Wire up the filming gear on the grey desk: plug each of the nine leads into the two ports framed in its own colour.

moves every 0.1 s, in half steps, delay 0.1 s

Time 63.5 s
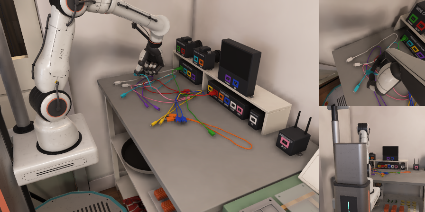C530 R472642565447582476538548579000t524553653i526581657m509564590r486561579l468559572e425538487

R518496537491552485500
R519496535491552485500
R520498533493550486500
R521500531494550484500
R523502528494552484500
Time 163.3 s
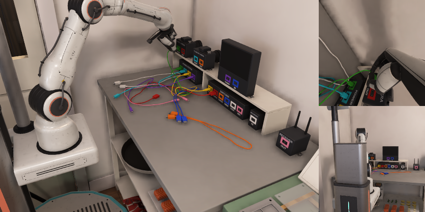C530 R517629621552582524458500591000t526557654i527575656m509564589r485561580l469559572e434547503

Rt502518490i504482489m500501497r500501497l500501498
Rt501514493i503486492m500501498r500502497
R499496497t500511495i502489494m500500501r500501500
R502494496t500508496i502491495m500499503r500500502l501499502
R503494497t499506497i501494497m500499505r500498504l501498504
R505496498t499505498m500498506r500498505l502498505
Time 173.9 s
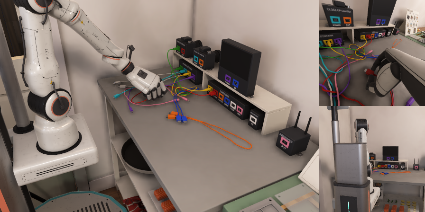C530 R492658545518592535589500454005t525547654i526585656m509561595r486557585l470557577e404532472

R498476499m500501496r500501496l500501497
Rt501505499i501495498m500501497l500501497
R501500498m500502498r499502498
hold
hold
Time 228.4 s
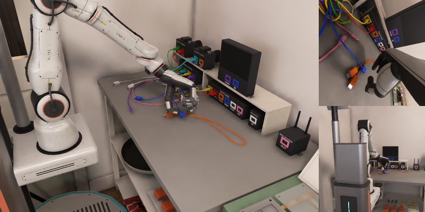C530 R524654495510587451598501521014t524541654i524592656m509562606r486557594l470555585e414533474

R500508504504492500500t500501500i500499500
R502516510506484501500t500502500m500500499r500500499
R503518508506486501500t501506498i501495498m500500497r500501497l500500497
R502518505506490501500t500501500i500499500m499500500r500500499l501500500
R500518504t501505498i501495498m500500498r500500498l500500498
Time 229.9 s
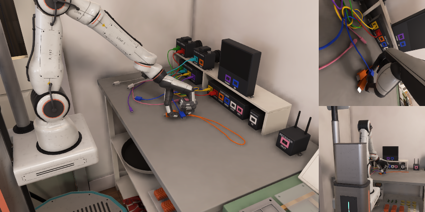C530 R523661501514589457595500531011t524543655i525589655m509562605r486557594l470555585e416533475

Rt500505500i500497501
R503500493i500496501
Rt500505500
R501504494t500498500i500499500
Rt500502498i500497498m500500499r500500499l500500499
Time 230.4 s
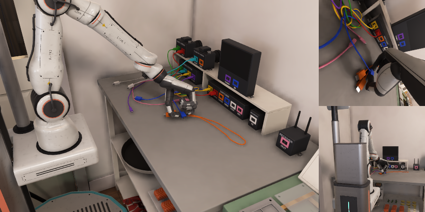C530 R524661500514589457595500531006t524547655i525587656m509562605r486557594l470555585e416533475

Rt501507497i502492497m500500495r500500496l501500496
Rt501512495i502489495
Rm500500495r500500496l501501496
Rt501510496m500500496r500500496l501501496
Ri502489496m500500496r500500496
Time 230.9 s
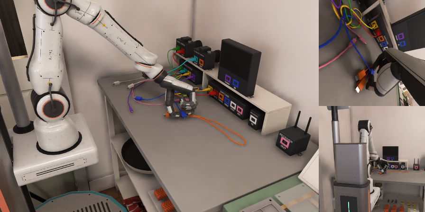C530 R524661500514589457595500531004t525548653i525586655m509562600r486557590l470556581e416533475

Rm500500496r500501496l501501497
Rm500500496r499501496l500501497
R497498497t501510496m500500496r499501496l500501497
R497490497m500500496r499501496l500501497
R499482497i502488495m500501496r500501497l500501497
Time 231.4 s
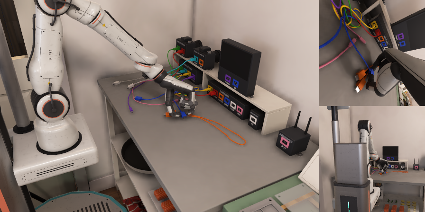C530 R524661500514589457595500531004t525549654i526586656m509562594r486558584l470558575e416533475

R501472498
R499468497t501511496m500502498r500502498l500501499
R499464497
R498472499
hold
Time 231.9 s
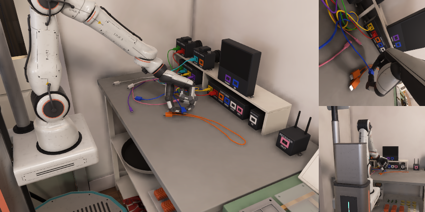C530 R524654500514589457595500531004t525549654i526585656m509564589r486560580l469559573e412533472

hold
hold
hold
hold
R479492493500502500500
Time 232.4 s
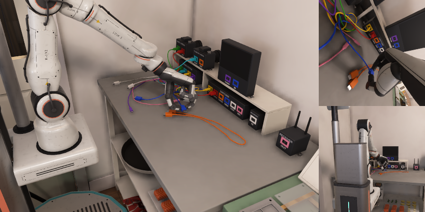C530 R524653500514589457595500531005t525549654i526585656m509564589r486560580l469559572e411532472

R457484489500508500500
R439482490497518501500
R433486492495528502500
R434494494495534502500
R440500497495536502500
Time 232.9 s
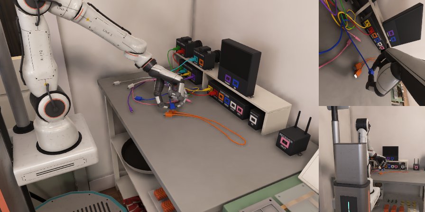C530 R510649498507588454599500515005t525549654i525585656m509564589r486560580l469559572e404532468

R446504498494536504500
R452508500493536506500
R455510502494536504500
R460512502492536503500
R461516500494536504500
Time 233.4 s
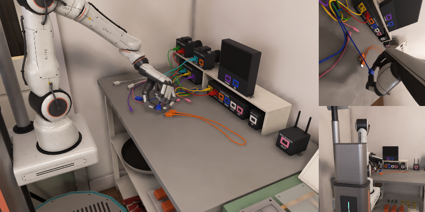C530 R496650498491586450598500482005t525549654i525585656m509564589r486560580l469559572e406532472

R464520501494536504500
R466522502494536504500
R468524503494536504500
R473528501495532502500
R478530501497524503500
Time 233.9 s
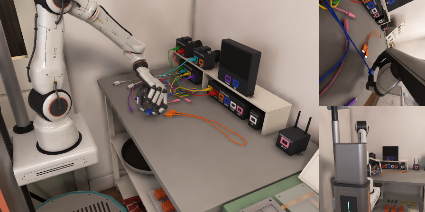C530 R485656498473583452587500451005t525549654i525585656m509564589r486560580l469559572e415534482

R485526500497514503500
R492520499
R496512498
R499504497502500501500
hold
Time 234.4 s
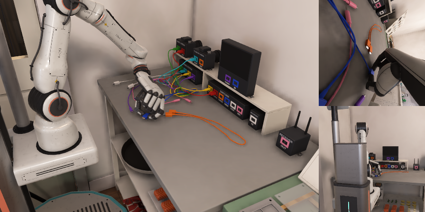C530 R482661499468582453582499443005t525548654i525585656m509564589r486560580l469559572e420537488

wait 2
Rt500506498i501494498
Rt499500500i500499500
Rt500499500i500501500
Rt500498500i500502500
Rt501498500i500503500
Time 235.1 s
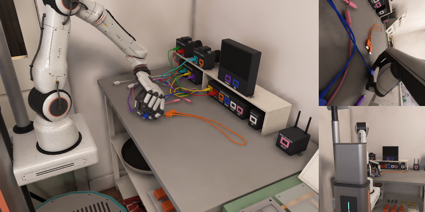C530 R482661499468582453582500443006t524547654i525586656m509564589r486560580l469559572e420536487

Rt501497500i500504501
Rt501495500i499505501
Ri499506501
Rt501496501i499506502
Rt501497501i499505502
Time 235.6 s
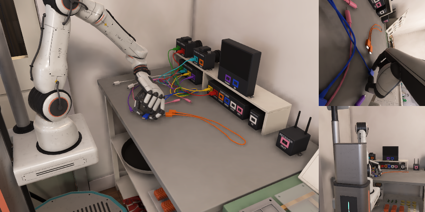C530 R482661499468582453582500443012t525543653i525590655m509564589r486560580l469559572e420537487

R501494498
R501476498
R501462498504492502500t500500501i500500501m500499502r500499502l500499502
R503456497512480508500t499501500i500498499m500499508r500496504l500500504
R505462498518468513500m500499508r500498508l501497507
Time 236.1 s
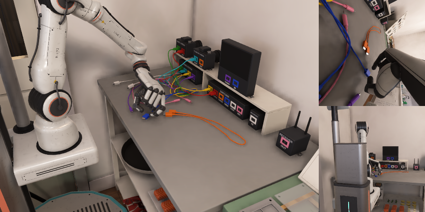C530 R483656499469583453585502447016t525541654i524593657m509564590r486559581l469559573e418535484

R510466498521458516500t499501500m500500509r500499506l501498504
R512472499523456517500m500499508r500500504l502496505
R512476499525456518500m500499507r500500503l501499505
R512478499525454518500r500500503l501499505
R513480499526454516500r500500503l500500502
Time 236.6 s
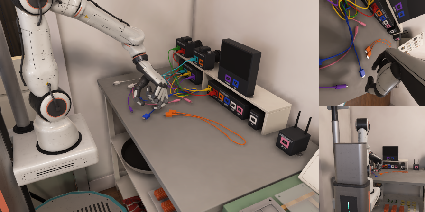C530 R486648499471587459596525486014t524542655i524592656m509562604r486557589l470555582e404532469

R517480501526456516500m499500501r500500503l500500502
R518480499526456516500r500500503
R520482500526458516500
R522484501524458515500
R522488501523458517500
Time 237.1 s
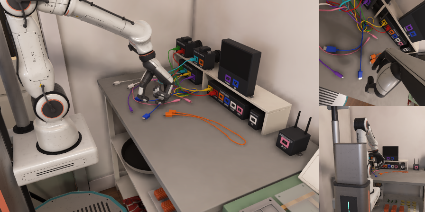C530 R490644500472590467586539533013t524542655i524592656m508562605r486557594l470555585e396532463

R524488500525458518500
R526488501525458518500
R527490503525458518500
R529492504525456518500
R531496503526456520500
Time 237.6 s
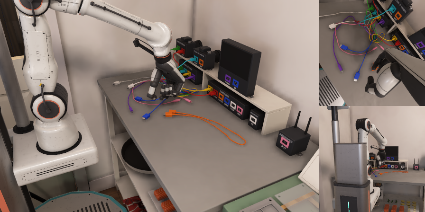C530 R497641501469592475557539572013t524542655i524592656m508562605r486557594l470555585e406532467

R533498504524456520500
R535500505524456520500
R535502505524456520500
R539506507523456521500
R541512506523456521500
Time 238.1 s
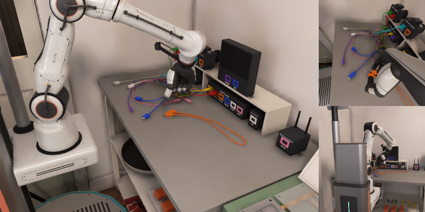C530 R507640503463591481515525596013t524542655i524592656m508562605r486557594l470555585e431537470

R541518507523456521500
R539526507523456521500
R534538507521458521500
R524550504517464516500
R507556503508480510500
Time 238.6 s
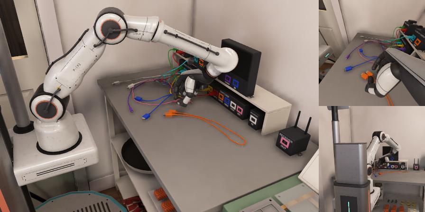C530 R517647505455588484472503596013t524542655i524592656m508562605r486557594l470555585e460555473

R497548501
R494524499
hold
R498498499
hold
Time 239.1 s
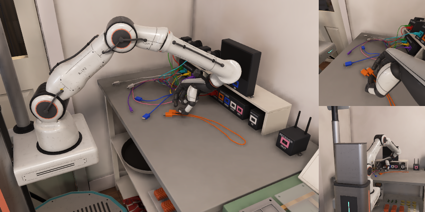C530 R517655505453587484467500594013t524542655i524592656m508562605r486557594l470555585e467563474

R486502498500506500500
R451510496500518500500t500504499i500496499m500500499r500500499l500500498
R428518494500526500500t500501500i500499500m500500501r499500500l501500500
R433520494501524498500t501505499i501496499m500500498r500500498l500500498
R453520496501516498500t500499501i500500501m500500501r500500501l500500501
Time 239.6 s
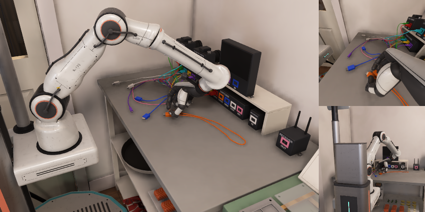C530 R507658505451586490480500598010t524544654i525591656m509561605r486557593l470555584e461555472

R472518498
R489514500
R512506499m500501501
R522500499
R527500499
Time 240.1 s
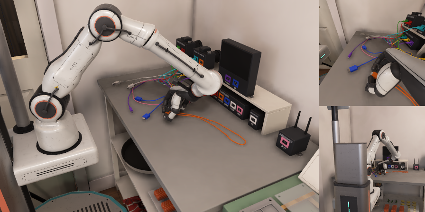C530 R504662505451587493485500599011t524543655i525591657m509561605r486557594l469555585e457552471

R529498498
R529498498
R522500499
R506506501
R496506500
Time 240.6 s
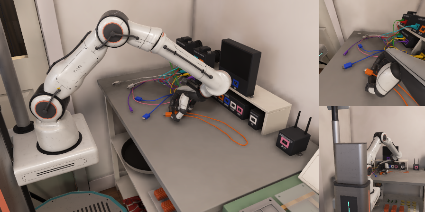C530 R511662505450586493485500599011t524543655i525591657m509562605r486557594l469555585e462557471

hold
hold
Rt500501500i500498500
R496502500t499505500i500495500
hold
R496504500i500495500
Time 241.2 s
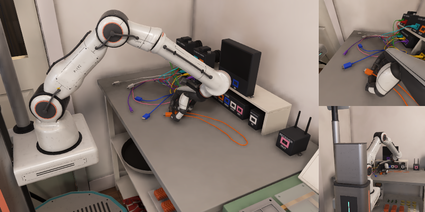C530 R511662505451587493485500599008t525546654i525588657m509562605r486557594l469555585e462557471

Rt500498500i500499500
Rt500502498i501496498m500500498r500500498l501500498
Rt501507497i502492496m500499495r500500496l501501496
Rt501511496i502489495r500500496
Rm500500495r500500496l501501496
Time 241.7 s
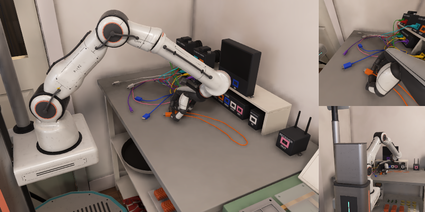C530 R511663505451587493485500599004t525547653i526585656m509561602r486557591l470556582e462557471

Rt500511497i501490496m500500495r500500496l501501496
Rr500500496
R496498498m500500496r500501496l500501497
R496492498t501510496m500500496r500501496l500501497
R497484501
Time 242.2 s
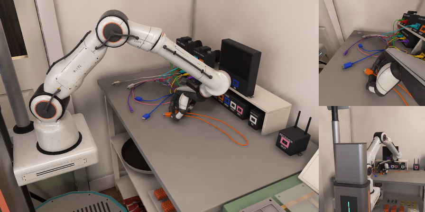C530 R511662505451587492485500599003t524548654i525585656m509561595r486557585l470557577e462557471

R497474501t501507497i501492496m500500496r499501496l500501497
R498468499t501503499i501496498m500501497l500501497
R498464499m500501497r499501497
R498468499m500502498r500502498
R498482499
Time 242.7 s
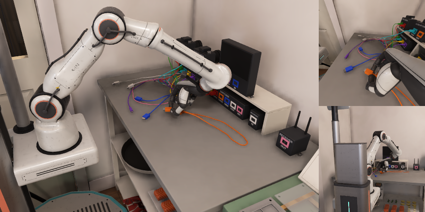C530 R510655505451587493485500599005t525547654i525585656m509562590r486558580l469559573e460554471

hold
hold
hold
hold
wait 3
R499480502494516499500t501506498i501494498m500500501r499501500
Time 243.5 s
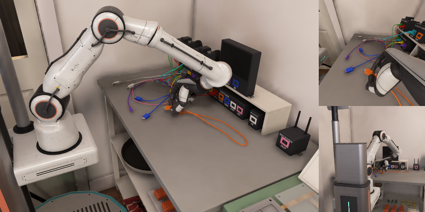C530 R510654505451587493485500599006t525547654i526585656m509564589r486560580l469559572e459554470

R503462503487532499500t501511496i502490496r499501501l500500501
R506460505483542499500t502515493i503486493
R507470508482548501500t502518492i503483491r500501500
R509478509483550499500t502520490i503480489l501500499
R511480509481550498500t503523489i503478487m500500499r500501499
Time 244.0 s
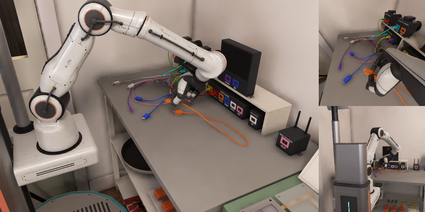C530 R512646507448585498519514597004t524548654i526585656m509564590r486561580l469559573e450547469

R511482509481550498500t504526486i505475485
R513484510484550497500t504529484i505473482
R513486510484550497500t505527485
R513488510484550497500i503472481
R516490509482552496500t506528485i505472482
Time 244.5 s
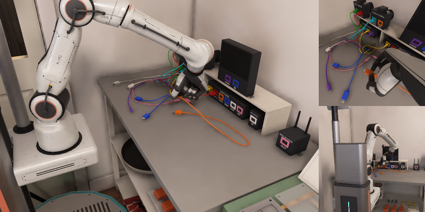C530 R516643510449586508561529574004t524549654i526585657m509564589r486561580l469559572e438540469

R516492509485550495500
R516494509485550493500
R516496509485552493500
R516496509488552492500
R516498509490550493500
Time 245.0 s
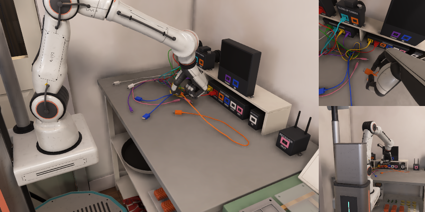C530 R522642513458589519588535531004t525549654i525585657m509564589r486561580l469559572e426535470

R516500507491550491500
R519504506491552491500
R519504506493552490500
R521506507496548489500
R520508505497546488500
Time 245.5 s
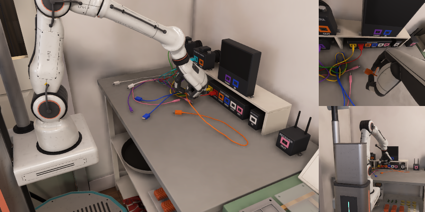C530 R528642516476593529594529483004t525549654i525585656m509564589r486561580l469559572e419534471

R522510505497546488500
R524512506499546487500
R525514507501546487500
R525516507502546486500
R529516509501546483500
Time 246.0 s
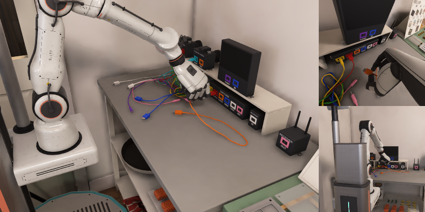C530 R536646518501594535581520444004t525549654i525585656m509564589r486561580l469559572e419534474

R531518510502544481500
R536522512503544479500
R542522515505544480500
R548522520504534482500
R552522521501524483500
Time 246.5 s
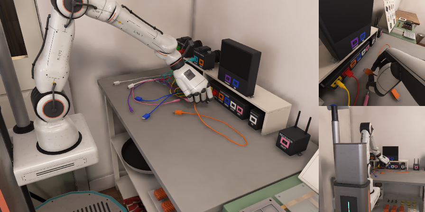C530 R548651521531590532554511417004t525549654i525585656m509564589r486561580l469559572e427537481

R543518517500512489500
R532508512501504494500
R515500505
Rt504526486i505475485m500501500r500500499
R498498499500500500500t504522488i505479487m500501499r500501498l500501499
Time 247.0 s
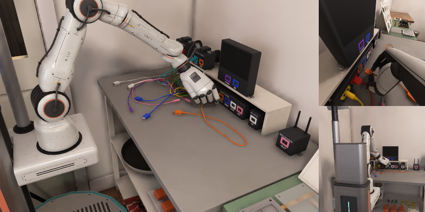C530 R557654525539587529548508413004t525549654i525585656m509564589r486561580l469559572e437542488

Rt503517491i503482490m500501497r500501497l500501498
Rt503513494i503486493
R499498497t502512494i502487493m500500499r499500499
Rm500500501r499500501l500500501
R502496501497502501500
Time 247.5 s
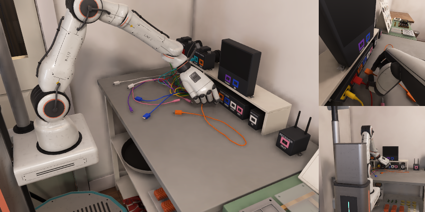C530 R557654525539587529548508413005t525548654i525584656m509565586r486562577l468560570e437542488

R510496507493504506500
R514496508490504507500t502514494i502486493m500499502l501499501
R512498508
R507498503m500500501
R505496502t502513495i502488494
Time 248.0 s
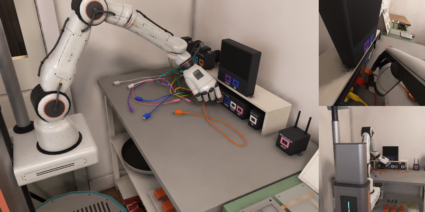C530 R560654526537590524546505411004t525548654i525584656m509564589r485562579l468559572e440545491

R506498501
R506500501
R507498499
Rt503514494i503486493
Rt503518492i503483491
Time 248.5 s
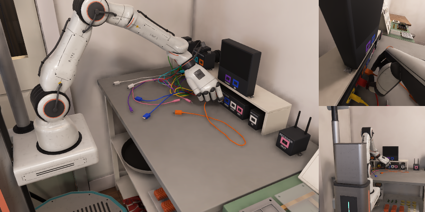C530 R561654527537590524546505411005t524548654i525584656m509564589r485562579l468559572e441546491

Rt504521490i504481489
Rt505523488i505478487
Rt505526486i505475485
Rt506528485i506474484
Rt506529484i506473483
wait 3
